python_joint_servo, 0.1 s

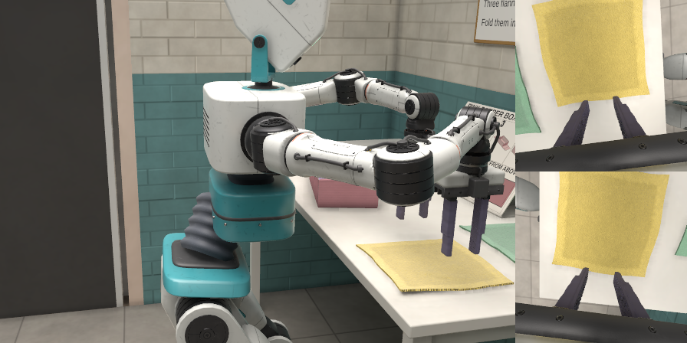R joints 96 66 -88 109 95 -97 -48, 424 -324 87, 0 0 -100, 100 3 0, 51. L joints 102 -7 -95 74 103 -88 -8, 418 -111 87, 0 0 -100, -100 -3 0, 49. Torso joints 266. Base. Camera -167 -1275 536, 17 95 -27, 99 -17 1
right.servo_j([1.680, 1.144, -1.528, 1.903, 1.658, -1.692, -0.832])
right.gripper.move(0.051)
left.servo_j([1.784, -0.130, -1.652, 1.284, 1.806, -1.531, -0.143])
left.gripper.move(0.049)
torso.move(0.266)
base.move(0.000, 0.000, 0.000)

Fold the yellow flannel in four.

right.servo_j([1.655, 1.155, -1.536, 1.911, 1.638, -1.666, -0.836])
left.servo_j([1.762, -0.137, -1.665, 1.281, 1.789, -1.515, -0.141])
left.gripper.move(0.052)
